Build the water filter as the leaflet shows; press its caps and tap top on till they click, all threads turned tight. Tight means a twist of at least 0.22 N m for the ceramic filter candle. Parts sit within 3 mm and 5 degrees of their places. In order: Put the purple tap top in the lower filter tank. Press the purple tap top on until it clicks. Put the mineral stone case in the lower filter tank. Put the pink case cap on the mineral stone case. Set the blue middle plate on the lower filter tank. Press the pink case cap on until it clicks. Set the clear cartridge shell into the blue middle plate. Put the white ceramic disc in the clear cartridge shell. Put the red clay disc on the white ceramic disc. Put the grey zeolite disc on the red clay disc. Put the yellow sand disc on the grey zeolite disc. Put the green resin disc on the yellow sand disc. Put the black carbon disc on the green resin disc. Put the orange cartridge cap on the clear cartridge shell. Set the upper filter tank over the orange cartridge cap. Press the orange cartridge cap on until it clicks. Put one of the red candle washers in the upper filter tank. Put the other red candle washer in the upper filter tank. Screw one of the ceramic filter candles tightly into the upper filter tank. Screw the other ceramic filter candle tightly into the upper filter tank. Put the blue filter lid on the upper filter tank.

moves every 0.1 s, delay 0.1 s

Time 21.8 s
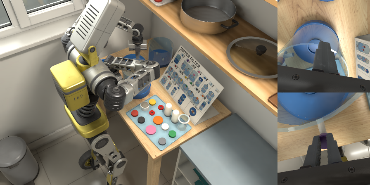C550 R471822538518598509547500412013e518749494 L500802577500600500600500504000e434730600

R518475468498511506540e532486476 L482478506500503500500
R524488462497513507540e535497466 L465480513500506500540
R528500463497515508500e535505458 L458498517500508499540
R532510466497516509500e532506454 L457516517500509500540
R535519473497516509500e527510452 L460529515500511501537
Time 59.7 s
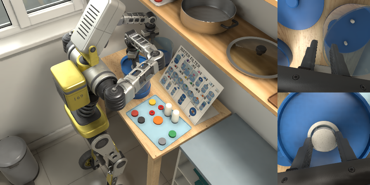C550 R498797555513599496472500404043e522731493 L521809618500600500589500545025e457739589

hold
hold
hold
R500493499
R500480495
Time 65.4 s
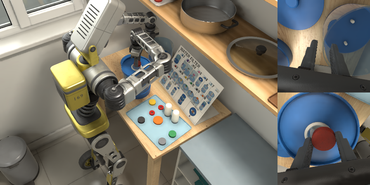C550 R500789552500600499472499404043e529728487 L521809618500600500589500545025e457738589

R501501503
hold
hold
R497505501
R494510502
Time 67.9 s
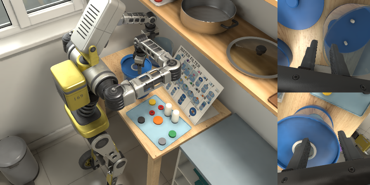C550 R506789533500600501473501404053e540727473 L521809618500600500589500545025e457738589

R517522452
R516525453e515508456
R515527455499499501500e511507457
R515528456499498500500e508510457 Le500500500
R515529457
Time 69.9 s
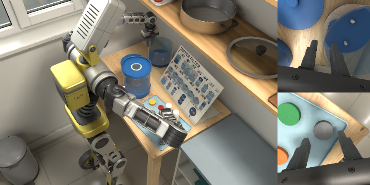C550 R535838450500600500480500402053e536739393 L521809618500600500589500545025e457738589

R500511500
R500521500
R500523500
R500519500
R500511500
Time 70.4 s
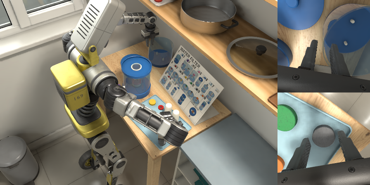C550 R535846450500600499480499402053e538743396 L521809618500600500589500545025e457738589

hold
hold
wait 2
R500500500500500500460
R500500500500500500460
R500500500500500500460
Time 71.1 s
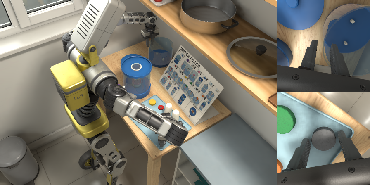C550 R535848450500600500480499402049e539744397 L521809618500600500589500545025e457738589

R500500500500500500490
R499498500500500500490
R499487502500500500490
R498473506
R494464518
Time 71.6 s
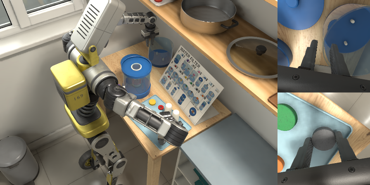C550 R535843451500600500480500402043e538743396 L521809618500600500589500545025e457738589

R490462531
R487464538500500500500
R486467541
R486469543
R486470544e517491543
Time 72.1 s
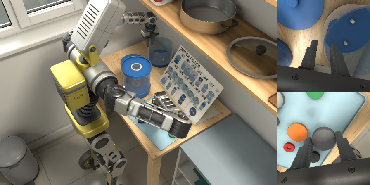C550 R528824469500600500480500402043e543739403 L521809618500600500589500545025e457738589

R485471544
R485472544
R485472545
R485472545
R485473545
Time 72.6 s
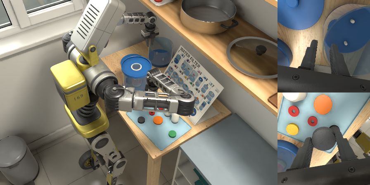C550 R520807494500600499480499402043e550735429 L521809618500600500589500545025e457738589

R485474545
R485475547
R484477548
R484480548e486489546
R484483549
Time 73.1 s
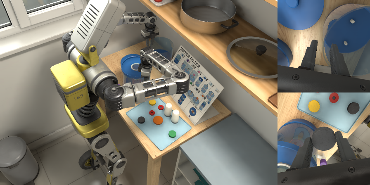C550 R511794520500600499480499402043e547730456 L521809618500600500589500545025e457738589

R484488550
R483493550
R484497547
R486500542
R490502531
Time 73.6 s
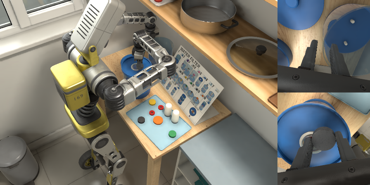C550 R502789547500600499480499402043e535728481 L521809618500600500589500545025e457738589

R494502520
R498501509
hold
R501500500
hold
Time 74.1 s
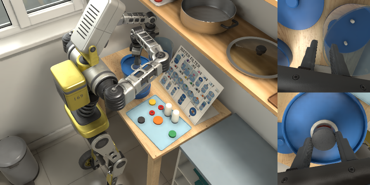C550 R500789555500600500480500402043e528729488 L521809618500600500589500545025e457738589

R500501500
R496506501
R493511501
R495512501
R498511500
R500510500
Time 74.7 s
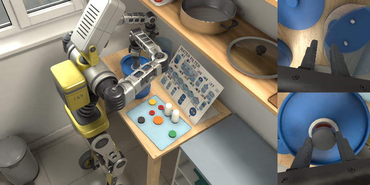C550 R498793555500600500480500402043e527731489 L521809618500600500589500545025e457738589

R500510500
R500507500
hold
hold
hold
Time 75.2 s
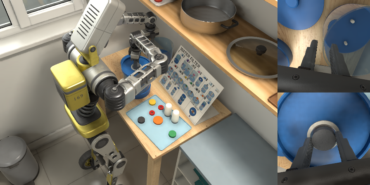C550 R498797555500600500480500402043e526733490 L521809618500600500589500545025e457738589

R500500500500500500510
hold
hold
hold
R501493499500501500500
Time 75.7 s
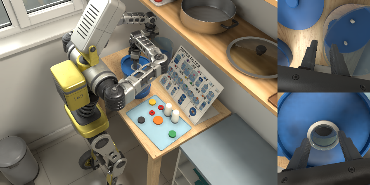C550 R498797555500600500480500402053e526733490 L521809618500600500589500545025e457738589

R502482498500503500500
R510476491500508500500
R523479480500515500500
R534489472500521500500
R537501469500525500500
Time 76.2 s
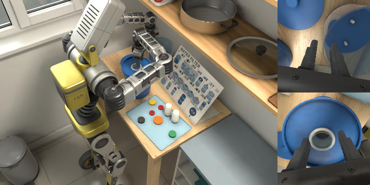C550 R505788549500600500463500407053e531728484 L521809618500600500589500545025e457738589

R536513470500528500500
R534522471499530500500
R530530474499530500500
R524537477500530500500
R517542479500530500500
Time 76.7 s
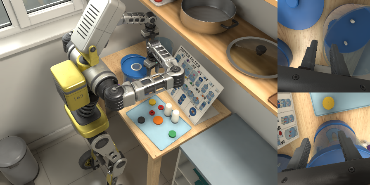C550 R524799533500600500420500440053e543731466 L521809618500600500589500545025e457738589

R510545482500528500500
R503547486500526500500
R498548489500524500500
R494545492500519499500e496521500
R492540494500511499500
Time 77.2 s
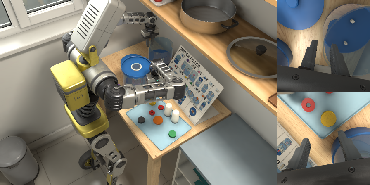C550 R526825525499600500401499487053e545744459 L521809618500600500589500545025e457738589

R492532496500505500500
R494522497
R496512499
hold
hold
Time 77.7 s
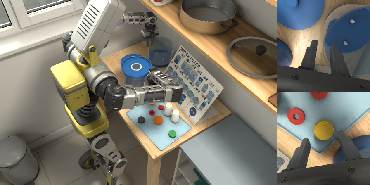C550 R523838523500600500400500494053e542752460 L521809618500600500589500545025e457738589

hold
R500511499
R500521499
R499523500
R500519500
R500511500
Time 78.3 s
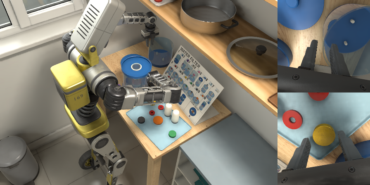C550 R523845523500600500400500494053e541756461 L521809618500600500589500545025e457738589

R500504500
hold
hold
R500499500500500500460
R500499500500500500460
R500500500500500500460
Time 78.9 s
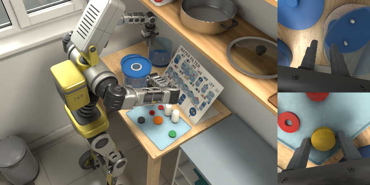C550 R523848523500600500400500494053e540758462 L521809618500600500589500545025e457738589

hold
R500500500500500500460
R500500500500500500490
R501498500500500500490
R502487500500500500490
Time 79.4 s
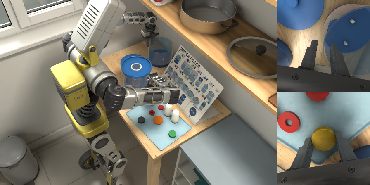C550 R523848523500600500400500494043e540758462 L521809618500600500589500545025e457738589

R504473499
R507460499
R510452500
R509448502
R506448503
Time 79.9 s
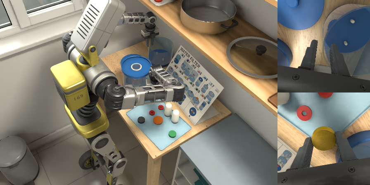C550 R527828523500600500400500494043e544749458 L521809618500600500589500545025e457738589

R502448506e505469499
R497448510
R491450515
R485455519
R477463524
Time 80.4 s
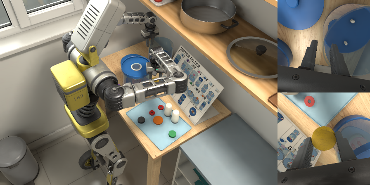C550 R525799528500600500400500494043e546733459 L521809618500600500589500545025e457738589

R470471529
R464482532
R462492533
R464499531
R469503528
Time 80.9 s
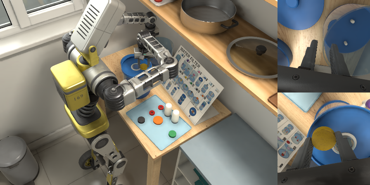C550 R507788545500600499400500494043e537727477 L521809618500600500589500545025e457738589

R478504521
R486503514
R493501506
hold
R501500500
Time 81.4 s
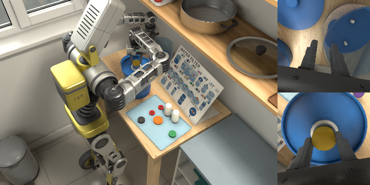C550 R498790553500600500400500494043e528728488 L521809618500600500589500545025e457738589

hold
R500501501
R500505504
R500509506
R500511505
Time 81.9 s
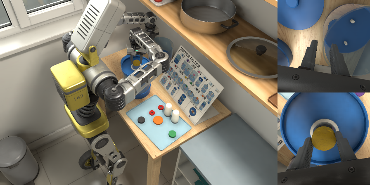C550 R498791554500600500400500494043e528729489 L521809618500600500589500545025e457738589

R499511502
R500511500
R500510500
R500506500
R500502500
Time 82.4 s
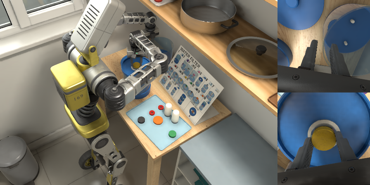C550 R498797555500600500400500494043e526732490 L521809618500600500589500545025e457738589

hold
hold
R500500500500500500510
hold
hold
hold
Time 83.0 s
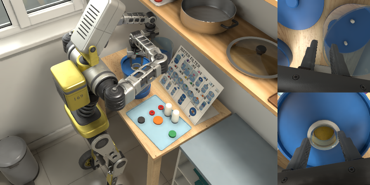C550 R498797555500600500400500494053e526733490 L521809618500600500589500545025e457738589

R501493498
R502481496
R508476486
R517481470500499500500
R523492458500498500500
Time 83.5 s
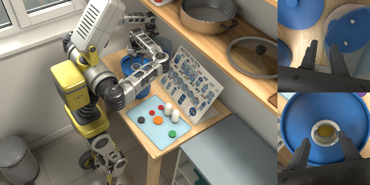C550 R499791552500600500400500493053e529729487 L521809618500600500589500545025e457738589

R524502454500498500500
R523511454499498500500
R522517454499498500500
R521521455500498501500
R520523457500497500500
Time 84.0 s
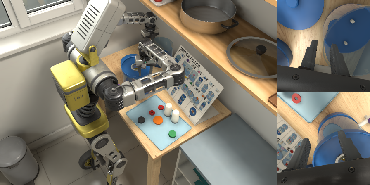C550 R512792528500600500401500490053e544728464 L521809618500600500589500545025e457739589

R519526458499497500500
R520528459499498500500e508509458
R520529461500498500500e505508459
R520530462500497500500
R520530462499497500500
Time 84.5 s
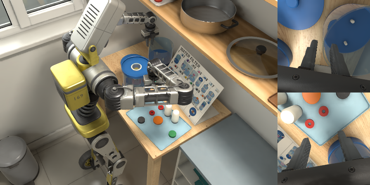C550 R523807505500600500401500485053e550734440 L521809618500600500589500545025e457738589

R522530462499497500500
R523530462500498500500
R524528463500498500500
R525527463500498500500
R526527463500498500500
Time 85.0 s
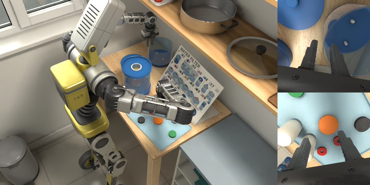C550 R535824483500600500402500480053e548740418 L521809618500600500589500545025e457738589

R526524465500498500500e492500475
R524520468
R520516475500499499500
R514511482
R508506490
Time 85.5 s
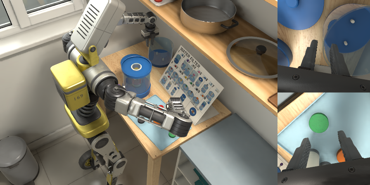C550 R548836465500600500403500477053e543741405 L521809618500600500589500545025e457738589

R503502496
hold
hold
R500511501
R500521501
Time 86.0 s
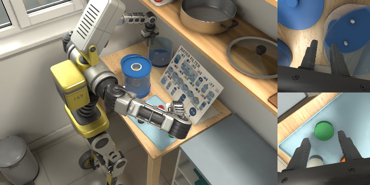C550 R551838462500600500403500477053e543741404 L521809618500600500589500545025e457738589

R499523500
R499519500
R500511500
hold
hold
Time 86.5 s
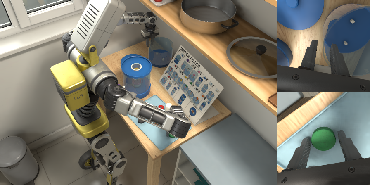C550 R550848462500600500403500477053e543746408 L521809618500600500589500545025e457738589

hold
R500500500500500500460
R500500500500500500460
R500500500500500500490
R500500500500500500490
R499493501500500500490
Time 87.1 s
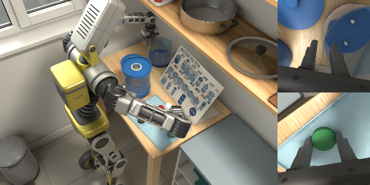C550 R550848463500600500403500477043e543746408 L521809618500600500589500545025e457738589

R499480502
R495469508
R487463518e503485501
R481461527e507485512
R478464533
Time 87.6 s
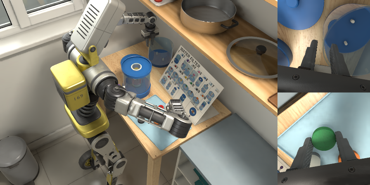C550 R548835467500600500403501477043e544741406 L521809618500600500589500545025e457738589

R477467535
R477468536
R477470537
R476471537
R476471538
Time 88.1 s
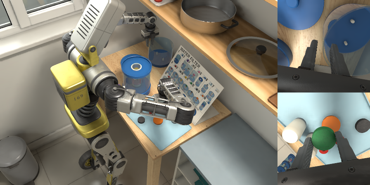C550 R535817486500600500403500477043e549736420 L521809618500600500589500545025e457738589

R477471539e504488540
R478472539e501487543
R477474540e498489542
R477475541e495489543
R478477542
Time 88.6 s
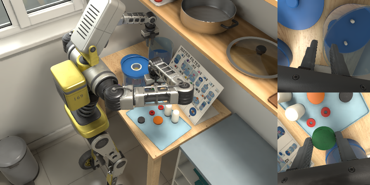C550 R522801508500600500403500477043e550730443 L521809618500600500589500545025e457738589

R477480543
R477483544
R477486545
R476491546
R476496544
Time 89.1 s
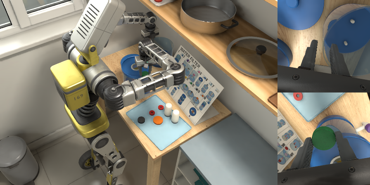C550 R509790532500600499403500477043e542726469 L521809618500600500589500545025e457738589

R478499540
R483501532
R489502522
R495501513
R498500505
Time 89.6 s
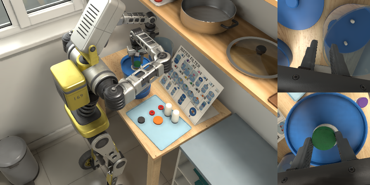C550 R499789552500600499403500477043e529728487 L521809618500600500589500545025e457738589

hold
hold
hold
R500505503
R499510507
